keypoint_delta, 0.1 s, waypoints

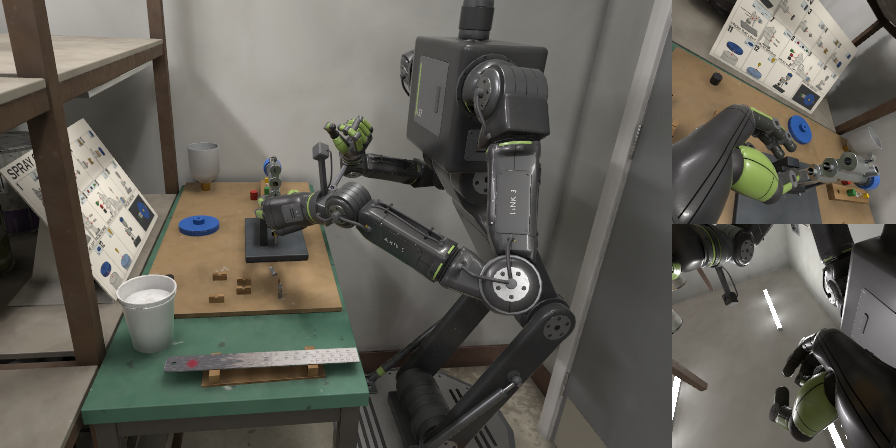R 6 228 1074, -58 -70 -41, 65 -10 -75, 5, tips 18 33 106, 18 62 108, 7 44 74, -10 40 66, -21 39 59. L -106 372 963, -21 25 95, 93 -24 27, 18, tips 16 -30 123, 25 -63 126, 5 -64 125, -10 -40 64, -21 -39 59. Base. Camera 534, 2 40 92, 100 -4 0

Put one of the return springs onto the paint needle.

R499500500498501503503500496t501500500i500500500m500500500r500500499l500500500 L492488497516558481507556477t500502500i499498500m501498500r500500502l501500500 B500500500
